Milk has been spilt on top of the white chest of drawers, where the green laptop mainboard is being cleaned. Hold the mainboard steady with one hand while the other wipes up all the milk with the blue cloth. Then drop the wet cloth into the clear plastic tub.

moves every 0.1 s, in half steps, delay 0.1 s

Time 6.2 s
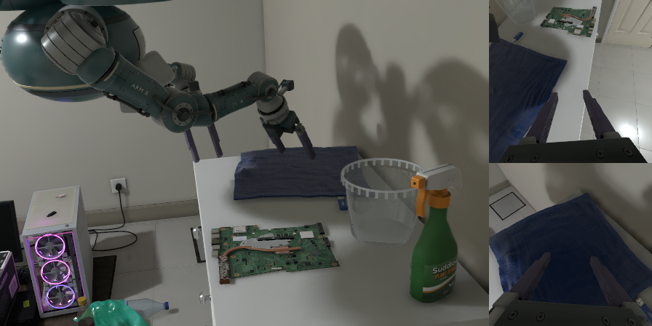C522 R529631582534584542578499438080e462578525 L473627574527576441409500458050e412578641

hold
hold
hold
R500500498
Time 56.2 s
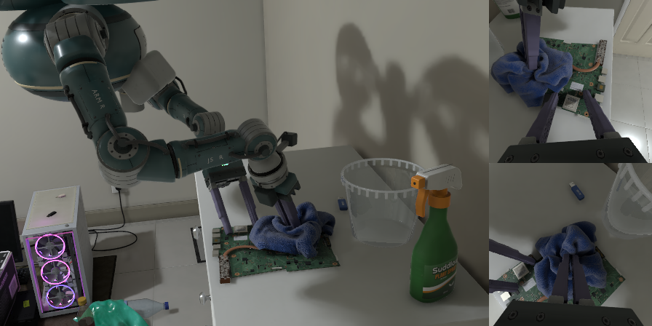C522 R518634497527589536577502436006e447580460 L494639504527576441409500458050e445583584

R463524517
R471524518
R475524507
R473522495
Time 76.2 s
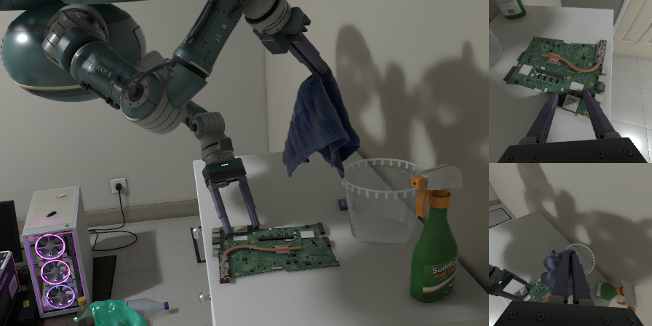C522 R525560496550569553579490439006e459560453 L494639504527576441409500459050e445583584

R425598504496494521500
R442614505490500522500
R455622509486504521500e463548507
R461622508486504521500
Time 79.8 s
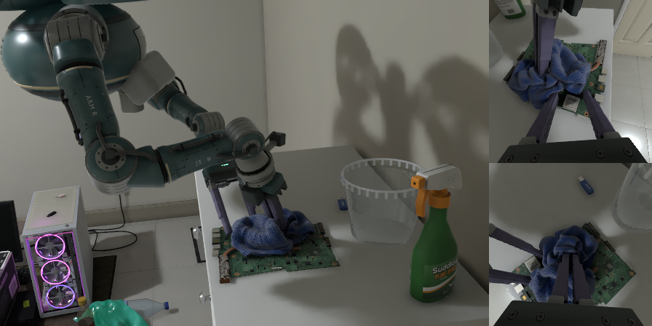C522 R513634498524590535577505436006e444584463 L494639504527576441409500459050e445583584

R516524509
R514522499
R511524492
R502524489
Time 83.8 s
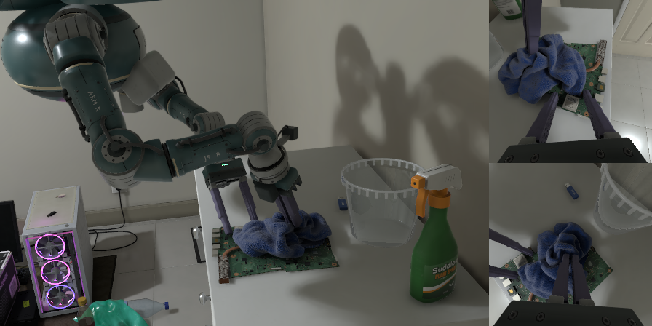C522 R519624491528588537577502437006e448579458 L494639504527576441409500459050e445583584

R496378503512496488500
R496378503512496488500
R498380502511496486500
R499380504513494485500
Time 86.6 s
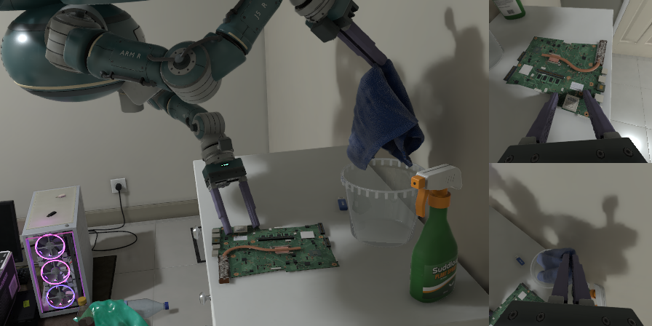C522 R559556498570569517554464424006e478550471 L494639504527576441409500459050e445583584

hold
hold
hold
hold
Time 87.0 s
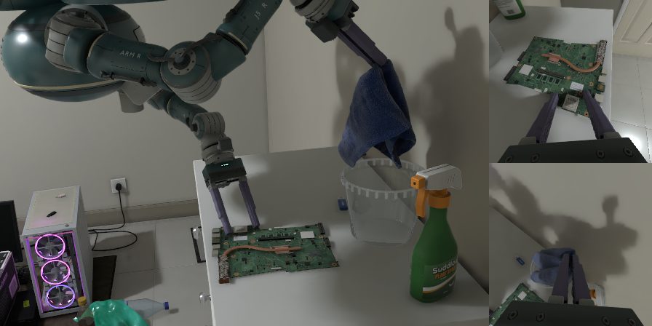C522 R559556498570569517554464424006e478550471 L494639504527576441409500459050e445583584

hold
hold
hold
hold
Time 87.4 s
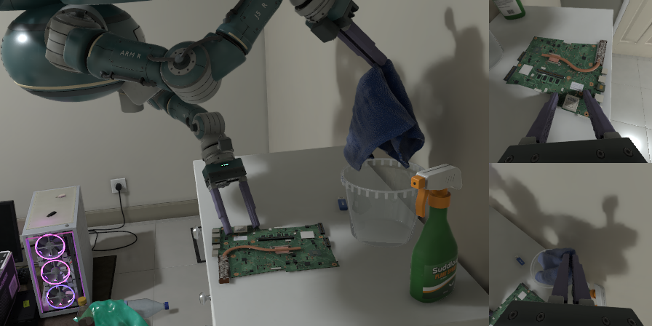C522 R559556498570569517554464424006e478550471 L494639504527576441409500459050e445583584

hold
hold
hold
hold
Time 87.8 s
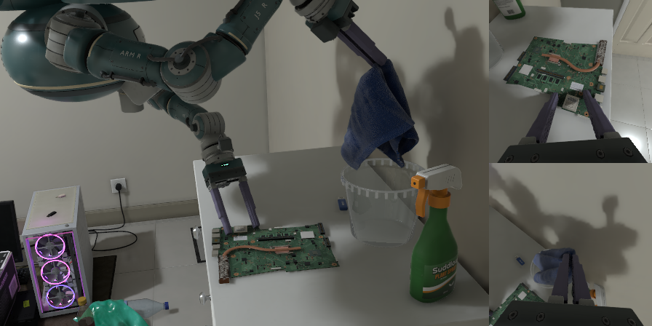C522 R559556498570569517554464424006e478550471 L494639504527576441409500459050e445583584

hold
hold
hold
hold
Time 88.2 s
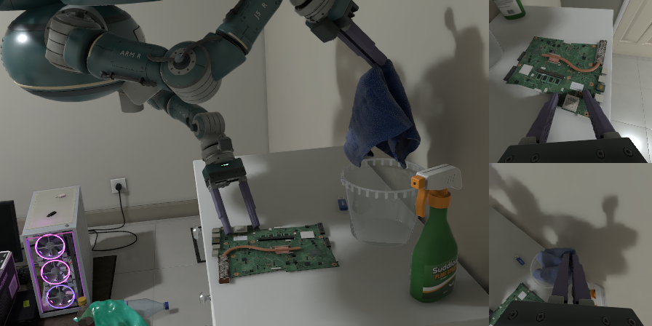C522 R559556498570569517554464424006e478550471 L494639504527576441409500459050e445583584

hold
hold
hold
hold
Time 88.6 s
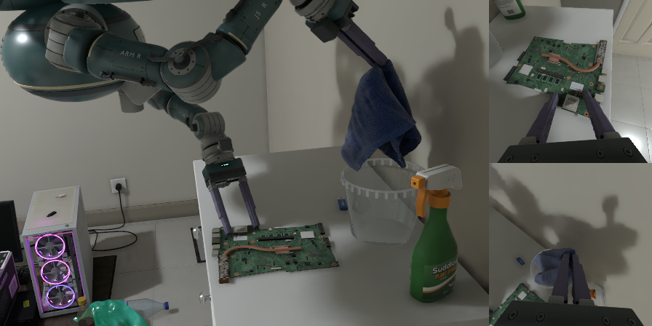C522 R559556498570569517554464424006e478550471 L494639504527576441409500459050e445583584

hold
hold
hold
hold
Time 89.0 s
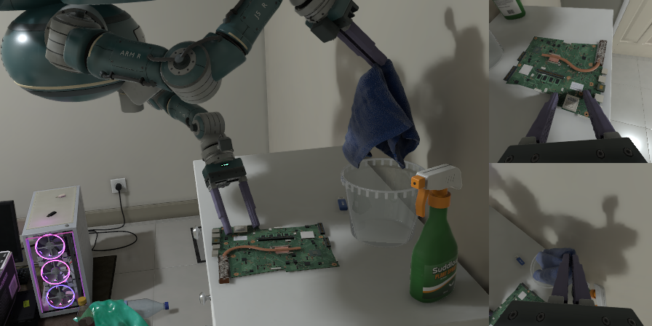C522 R559556498570569517554464424006e478550471 L494639504527576441409500459050e445583584

hold
hold
hold
hold
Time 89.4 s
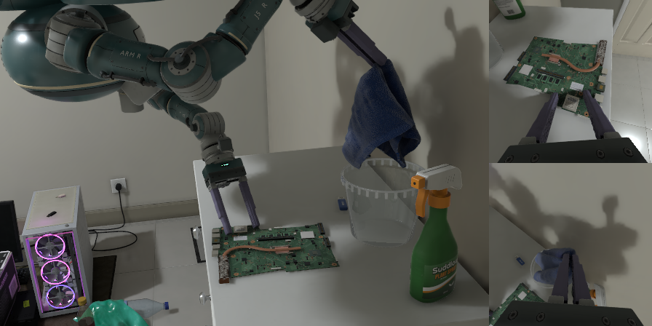C522 R559556498570569517554464424006e478550471 L494639504527576441409500459050e445583584

hold
hold
hold
hold
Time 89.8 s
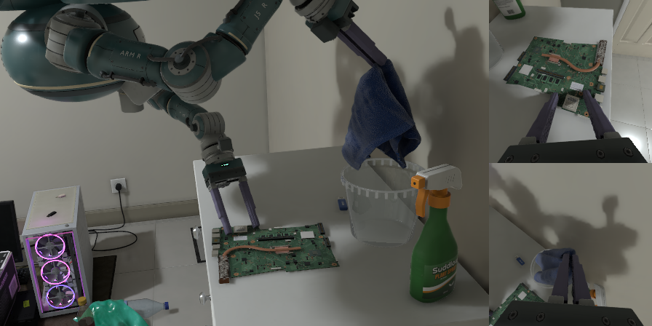C522 R559556498570569517554464424006e478550471 L494639504527576441409500459050e445583584

hold
hold
hold
hold
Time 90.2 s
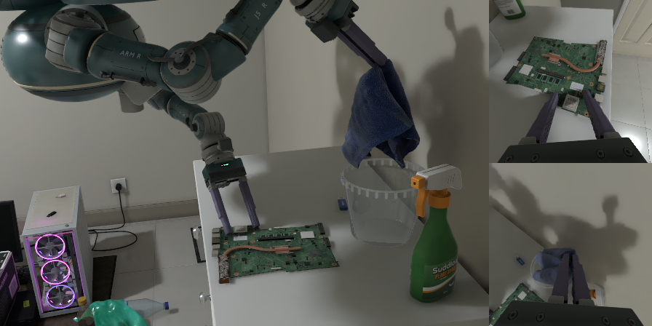C522 R559556498570569517554464424006e478550471 L494639504527576441409500459050e445583584

hold
hold
hold
hold
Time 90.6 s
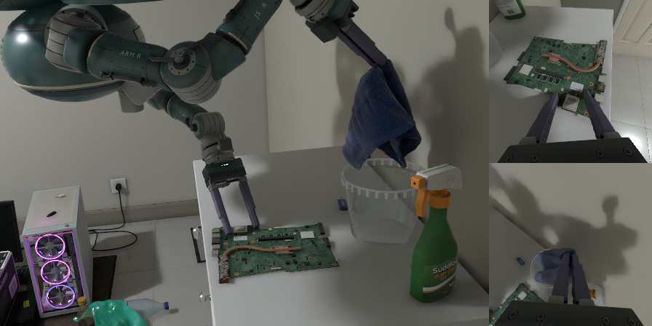C522 R559556498570569517554464424006e478550471 L494639504527576441409500459050e445583584

hold
hold
hold
hold
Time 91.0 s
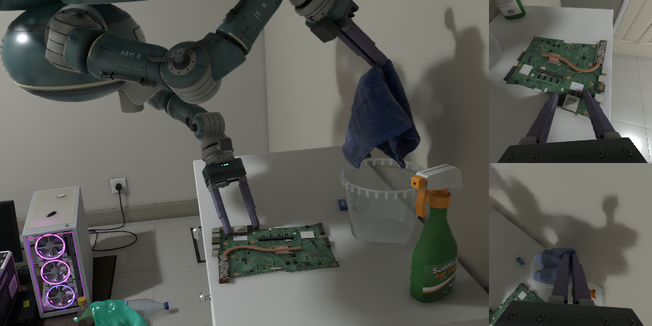C522 R559556498570569517554464424006e478550471 L494639504527576441409500459050e445583584

R498520502500504502500 L488532512
R498540502501506504500 L490524510
R499564504501508506500 L491518506
R499576504500508508500 L494508501
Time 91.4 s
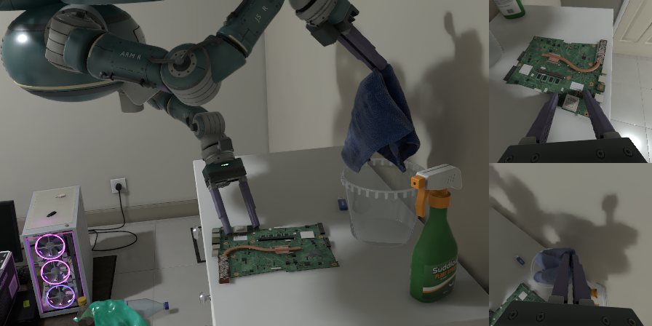C522 R560560498569571515553465423006e477553471 L494639504527577442409500459050e445583583

R498584502500510508500 L496500499
R500586502500510508500e492542514 L497490496
R502586502500510508500e492548524 L500476498
R505586503500510510500e495548536 L500468500500500500503
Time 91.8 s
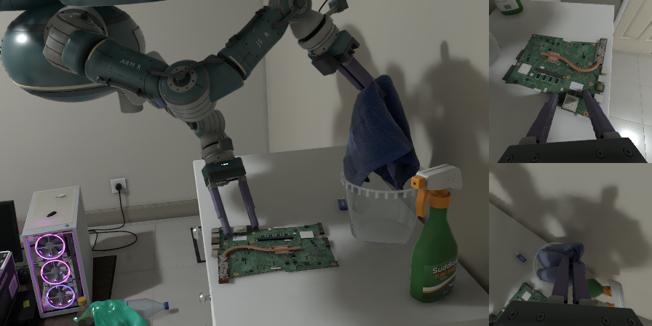C522 R560576499566574511550468420006e476561474 L493638504526579444409500458050e446581582

R506586501500510510500e496546540 L499466506
R510590500500512508500e494544544 L496464509500500500511
R514592499500512508500e495538548 L493460518
R514592499500512508500e498526543 L488454523500500500512
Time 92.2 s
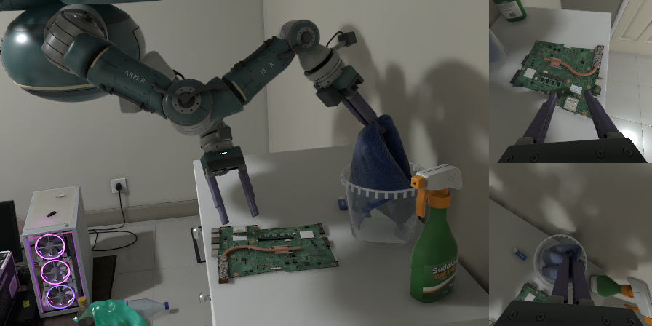C522 R561593499562578507547471417006e475569482 L493631505526579444409500458061e447581586

R516592499500510510500 L487450529
R516592497500510508500 L485448529500500500508
R518590499500512508500 L487454529
R516586499502512508500 L490462522500500500503
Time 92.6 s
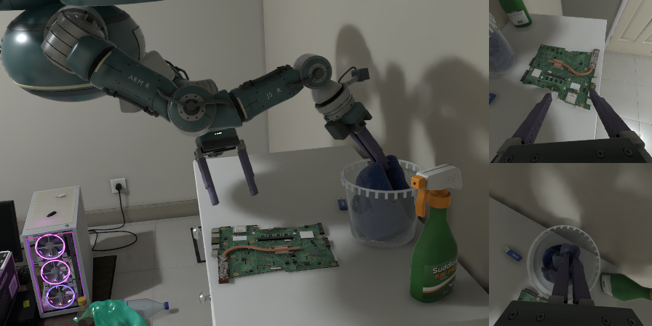C522 R564611499557582503543474414006e476570489 L490621510526579444409501458077e449581593

R514568499502508508500 L493474516
R510548498501506506500 L496484509
R506524499 L497492507
R502510500
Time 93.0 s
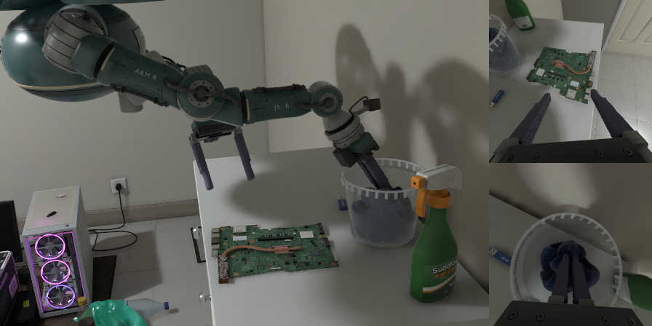C522 R567623499553585501540476411006e480563495 L489617513526579444409500458080e449581596

hold
hold
hold
hold
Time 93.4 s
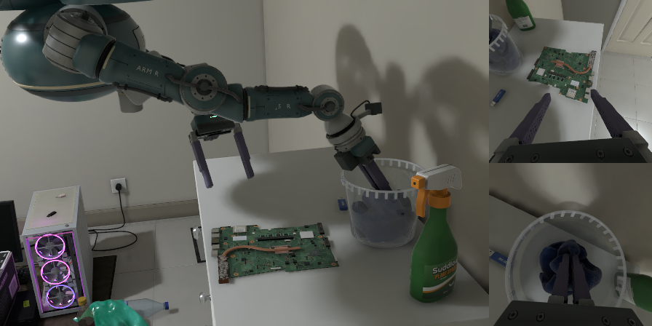C522 R567623499553585501540476411006e480563495 L489616514526579444409500458080e449580596

R502498500
hold
R502498500
hold
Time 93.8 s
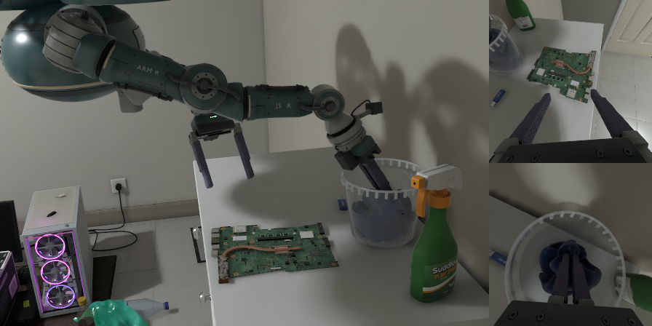C522 R567623499553585501539476411006e481562496 L489616514526579444409500458080e449581596

hold
R500500500500500500528
hold
hold
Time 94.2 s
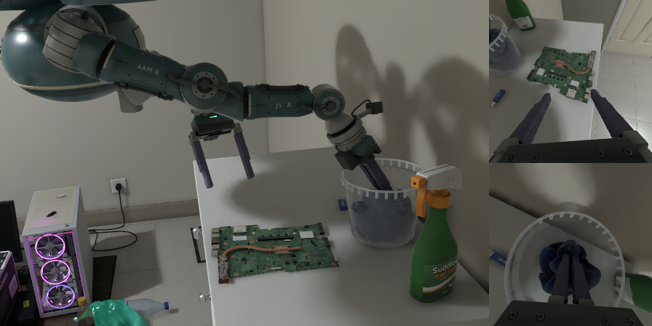C522 R567623499553585501540476411006e481562496 L489616513526579444409500458080e449581596

hold
hold
hold
hold
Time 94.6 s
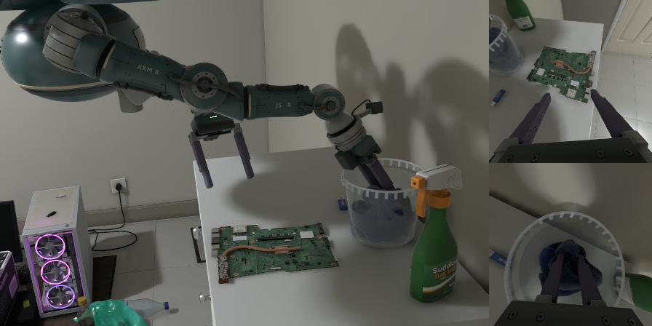C522 R567623499553585501540476411034e481562496 L489616513526579444409500458080e449581596

hold
R500496500
R500486500
R498474498
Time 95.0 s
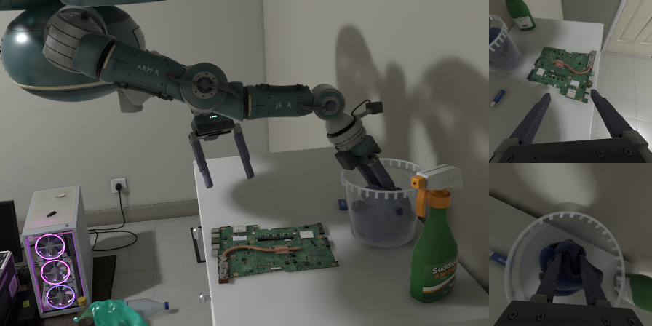C522 R567623499553585501540476411034e480563495 L489616514526579444409500458080e449581596

R496458499
R492442500
R488424500
R482414500500500500512
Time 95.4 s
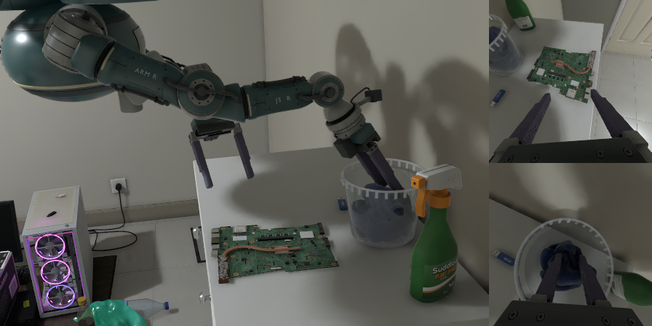C522 R566612498553585501539476411034e479566492 L489616514526579444409500458080e449581596

R476408501
R472408501500500500537e498500492
R465410501e501500504
R467422500500500500540
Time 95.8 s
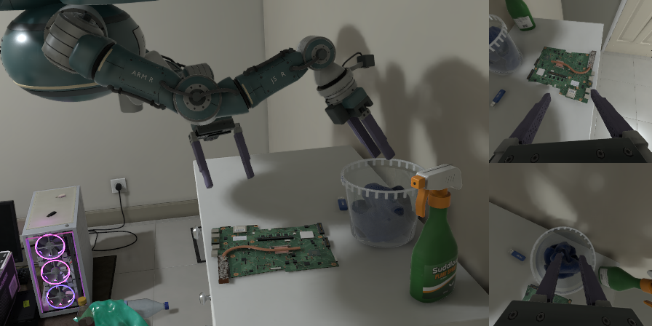C522 R561596498553585501539476411039e478566489 L489616514526579444409500458080e449581596

R473442499500500502537
R484464499
hold
hold
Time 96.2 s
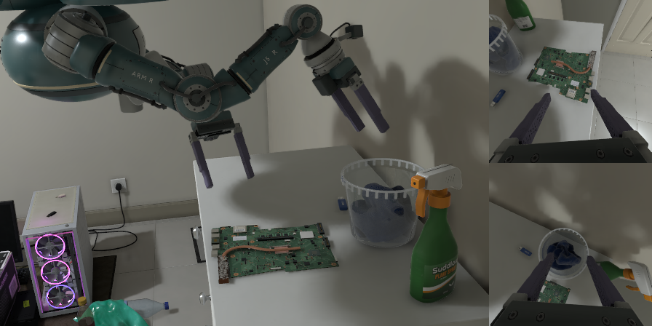C522 R556585498553585501539476411079e479565489 L489616513526579444409500458080e449581596

R500500502
hold
hold
R500500500
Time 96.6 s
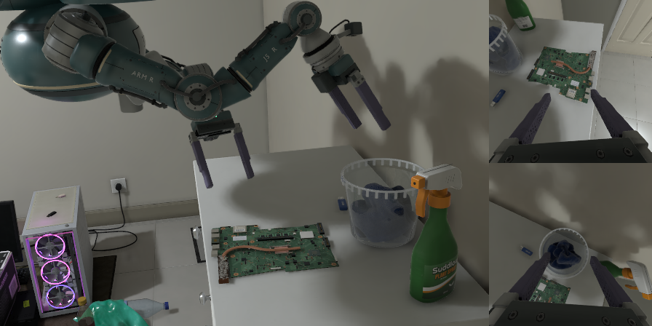C522 R556585498553585501539476411080e479565490 L489616514526579444409500458080e449581596

hold
hold
hold
hold
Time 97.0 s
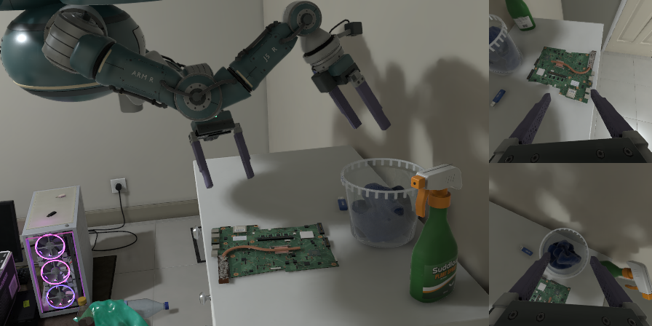C522 R556585498553585501540476411080e479565490 L489616514526579444409500458080e449581596

hold
hold
hold
hold
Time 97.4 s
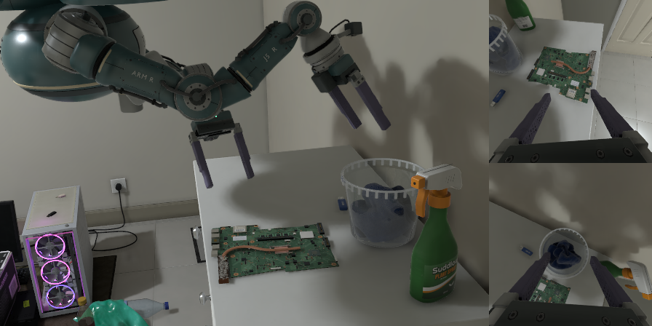C522 R556585498553585501540476411080e479565490 L489616514526579444409500458080e449581596

hold
hold
hold
hold
